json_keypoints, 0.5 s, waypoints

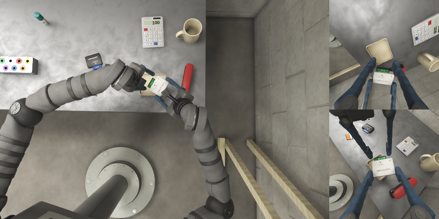R 644 -151 132, 36 54 -76, 93 -25 26, 68. L 660 -67 125, 21 -22 -95, 94 -24 26, 52. Camera 489 -200 1102, 8 2 -100, 31 -95 0
{"right": {"points": [601.5, -216.3, 222.8, 603.2, -139.9, 120.2, 685.5, -162.1, 143.0]}, "left": {"points": [634.8, -39.9, 239.6, 693.9, -75.1, 134.9, 626.8, -58.2, 115.9]}}

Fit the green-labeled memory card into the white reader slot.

{"right": {"points": [587.0, -178.3, 208.0, 611.6, -101.6, 110.7, 675.9, -144.9, 124.7]}, "left": {"points": [635.4, 28.6, 255.1, 705.1, 3.2, 154.2, 639.4, 19.0, 130.3]}}
